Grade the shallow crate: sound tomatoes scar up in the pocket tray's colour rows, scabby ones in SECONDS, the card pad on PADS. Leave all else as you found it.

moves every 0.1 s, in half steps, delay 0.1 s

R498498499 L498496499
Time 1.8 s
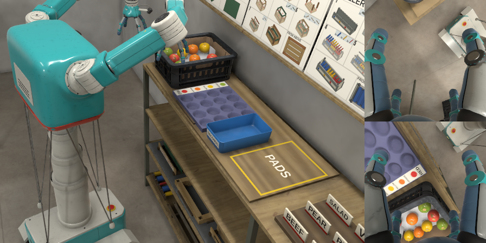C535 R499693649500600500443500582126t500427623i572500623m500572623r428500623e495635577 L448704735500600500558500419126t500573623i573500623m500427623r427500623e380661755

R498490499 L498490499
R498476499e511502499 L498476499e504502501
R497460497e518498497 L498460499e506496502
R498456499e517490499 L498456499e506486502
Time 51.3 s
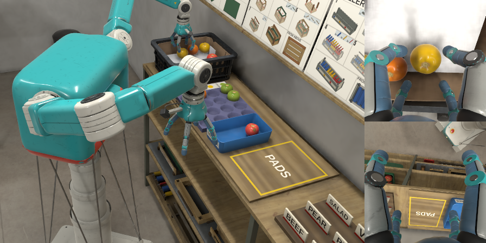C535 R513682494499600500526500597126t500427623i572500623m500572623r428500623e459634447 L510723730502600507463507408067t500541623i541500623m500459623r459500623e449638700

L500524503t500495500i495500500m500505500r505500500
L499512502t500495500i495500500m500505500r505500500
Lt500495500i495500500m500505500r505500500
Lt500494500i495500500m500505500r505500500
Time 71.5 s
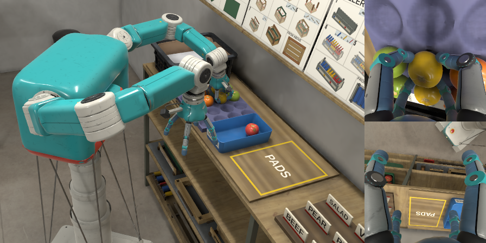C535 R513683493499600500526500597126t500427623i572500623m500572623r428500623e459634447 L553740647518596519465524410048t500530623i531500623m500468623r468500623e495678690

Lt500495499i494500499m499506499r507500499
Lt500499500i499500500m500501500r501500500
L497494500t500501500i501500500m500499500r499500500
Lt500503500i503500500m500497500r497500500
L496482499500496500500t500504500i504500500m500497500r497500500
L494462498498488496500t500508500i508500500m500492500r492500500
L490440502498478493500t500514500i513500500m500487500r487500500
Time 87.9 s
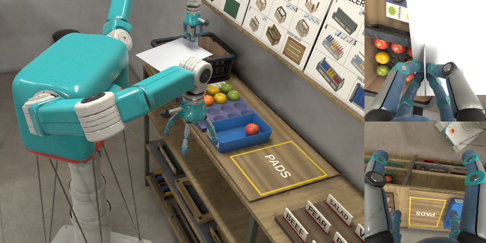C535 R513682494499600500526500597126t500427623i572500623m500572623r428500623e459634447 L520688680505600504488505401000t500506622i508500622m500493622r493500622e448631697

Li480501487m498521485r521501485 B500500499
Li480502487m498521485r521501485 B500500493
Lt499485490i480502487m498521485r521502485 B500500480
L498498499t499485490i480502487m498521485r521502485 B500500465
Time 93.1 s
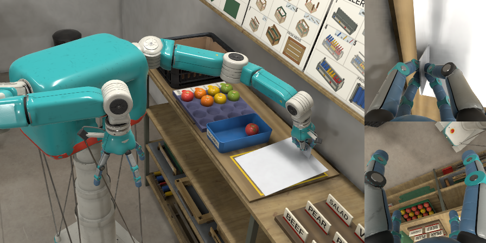C535 R467683457500600500572500570126t500427623i572500623m500572623r428500623e396634445 L623736553532594513466524409000t500505621i509500623m500492623r492500622e555679597

L505524504t499484489i481503488m497523484r521503486
L503518503t499484489i481503488m497523484r521503486
L500510503t499485489i480503487m497524483r521503486
L500502503t499485490i480503487m497524483r521503486
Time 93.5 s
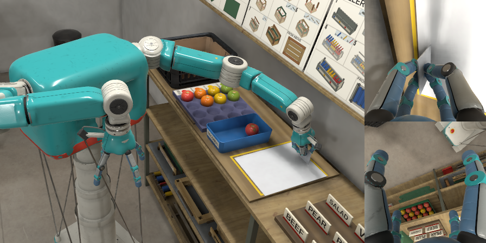C535 R467683457499600500572500570126t500427623i572500623m500572623r428500623e396634445 L624740553531594513466524409001t500505621i509500623m500491623r492500622e554681595

Lt499485489i480503487m497524483r521503486
Lt499485489i480503487m497524482r521503486
Lt499485489i480503487m497524482r521503486
Lt499485489i480503487m496524482r520503486
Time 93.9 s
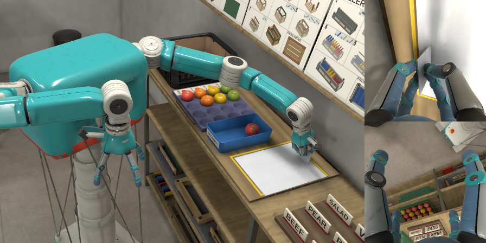C535 R467683457499600500572500570126t500427623i572500623m500572623r428500623e396634445 L624741554531594513466524409001t500505621i509500623m500491623r492500622e555681595

Lt499485489i480503486m496524482r520503486
L500496503t499485490i480503487m496525482r520503486
Lt499485490i480503487m496525482r520503487
Lt499485490i480503487m496525482r520503487
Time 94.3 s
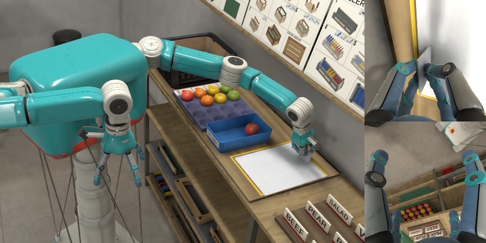C535 R467683457499600500572500570126t500427623i572500623m500572623r428500623e396634445 L624740554531594513466524409001t500505621i509500623m500491623r492500622e555681596

Lt499485490i480503487m496525482r520502487
Lt499485490i480502487m496525482r520502487
Lt499490493i485502491m498518488r515502491
L499496502t500497498i495501498m499506497r504501498
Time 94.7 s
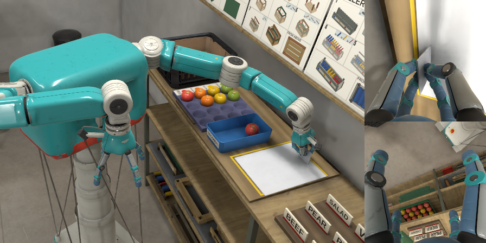C535 R467683457499600500572500570126t500427623i572500623m500572623r428500623e396634445 L624740554531594513466524409000t500505621i509500623m500491623r492500622e555681596

L499494502t500501500i501500500m500499500r499500500
L497492500t500502500i502500500m500498500r498500500
L496490499t500503500i504500500m500497500r497500500
L496488499t500504500i505500500m500495500r495500500
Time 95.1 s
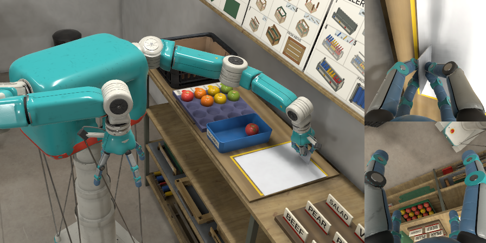C535 R467683457499600500572500570126t500427623i572500623m500572623r428500623e396634445 L624739554532594513466524409007t500509622i512500624m500488623r489500622e555681596

L496484499t500515500i514500499m500486499r486500500
L487470497t500523501i520500500m500480500r479500501
L478454495501500498500t500527501i525500500m500475500r474500501
L466436497t500527501i527500500m500473500r472500500
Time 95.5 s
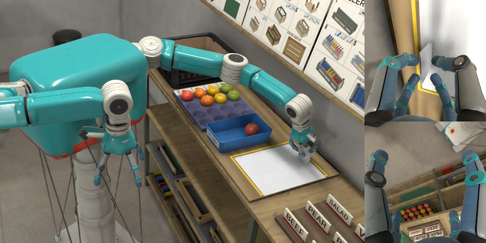C535 R467683457499600500572500570126t500427623i572500623m500572623r428500623e396634445 L621734553532594514466525409046t500531623i530500624m500471623r471500623e555678599

L453426502t500526500i527500500m500472500r471500500
L441420513497508503500t500520500i522500500m500478500r478500500
L429420524498518509500i513500499
L425422535498518511500i506500499r494500499
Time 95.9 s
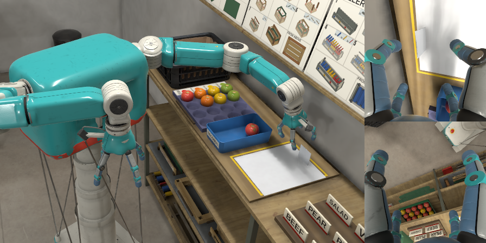C535 R467683457499600500572500570126t500427623i572500623m500572623r428500623e396634445 L609718555531594511460523411101t500558623i557500624m500443624r443500624e556670612

L425426541497516510500
L432432552497514510500
L437440564498516511500
L448452569501524511500
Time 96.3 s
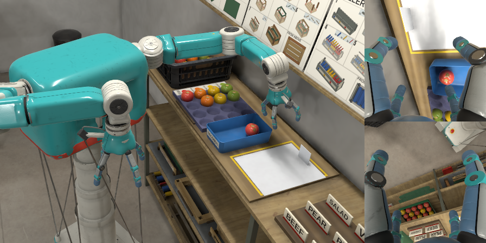C535 R467683457499600500572500570126t500427623i572500623m500572623r428500623e396634445 L593702567525597505446518418104t500559623i559500623m500441624r441500623e553662629

L456462570502532510500
L460466577502536510500
L464468585502536510500
L463468592503534508500
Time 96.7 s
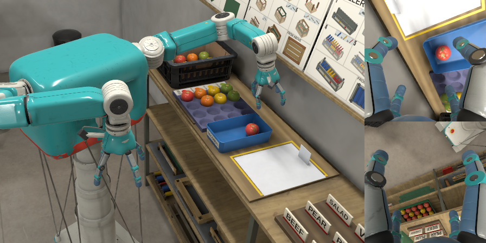C535 R467683457499600500572500570126t500427623i572500623m500572623r428500623e396634445 L585696582520598501428515433104t500559623i559500623m500441624r441500623e545654646

L461466598503534508500
L459466599503532508500
L461466598503532508500
L460466595503532508500
